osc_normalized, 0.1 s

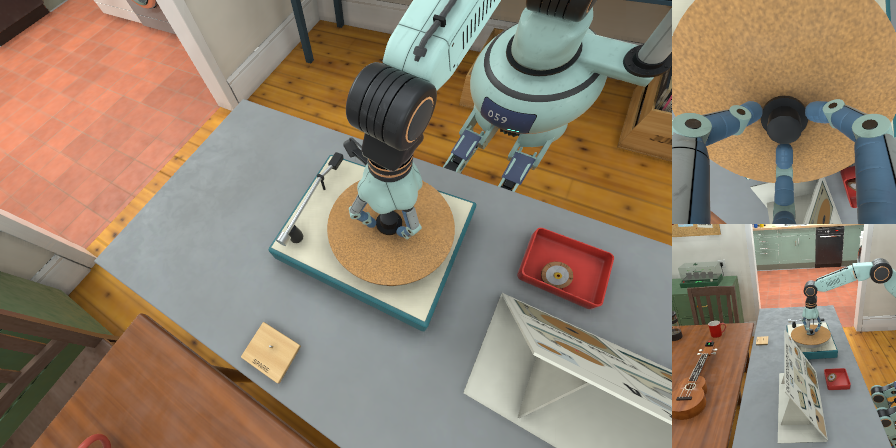R 577 -13 124, 0 -1 -100, -74 67 -1, 46, tips 0 -31 146, 27 16 147, -27 16 147. Base. Camera 801 144 625, -28 -40 -87, -63 76 -15

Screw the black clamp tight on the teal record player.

[0.000, 0.000, 0.000, -0.006, 0.001, 0.260, 0.35, 0.000, 0.000, 0.000, 0.000, 0.000, 0.000, 0.000, 0.000, 0.000, 0.000, 0.000, 0.000]
